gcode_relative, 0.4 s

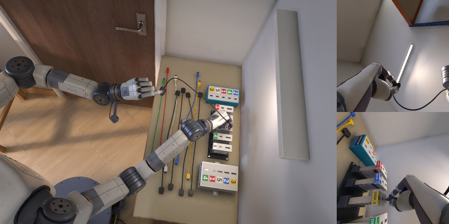R 719 -544 932, 23 -69 -69, 95 2 31, 0, tips 7 38 125, 16 53 126, 6 45 63, -11 43 57, -22 42 51. L 594 -254 1169, 67 -73 -13, 26 40 -88, 0, tips 17 -38 124, 17 -56 126, 7 -45 63, -10 -43 56, -22 -41 51. Base. Camera 207 -480 2000, 37 17 -91, 50 -86 4

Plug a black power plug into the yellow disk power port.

T1 G91 G1 X-0.2 Y-0.9 Z-5.1
